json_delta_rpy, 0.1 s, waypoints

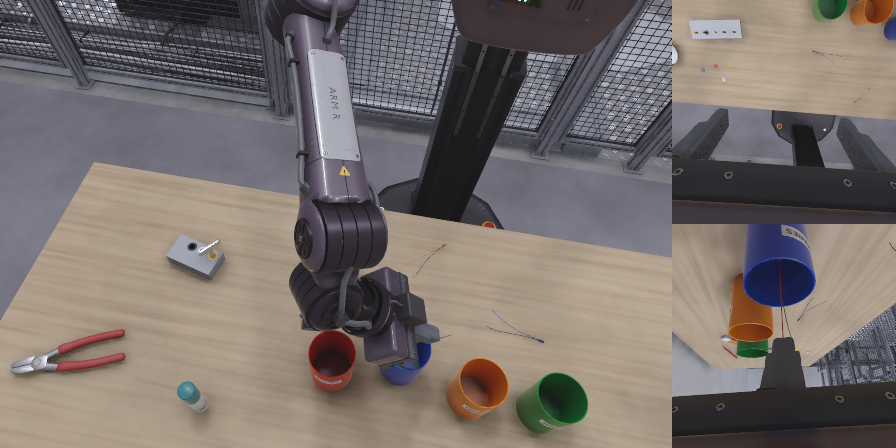R 627 -102 154, -15 66 -73, -98 -22 0, 0. L 498 200 409, 0 0 -100, 0 -100 0, 110. Camera 865 -199 782, -52 -8 -85, -18 98 2

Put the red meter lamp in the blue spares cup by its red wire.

{"right": {"position": {"x": 2.3, "y": -13.3, "z": -46.0}, "rotation": {"roll": -0.3, "pitch": -0.2, "yaw": -0.3}, "grip": 0.01}, "left": {"position": {"x": 0.2, "y": 1.0, "z": -0.2}, "rotation": {"roll": 0.0, "pitch": -0.1, "yaw": 0.0}}}
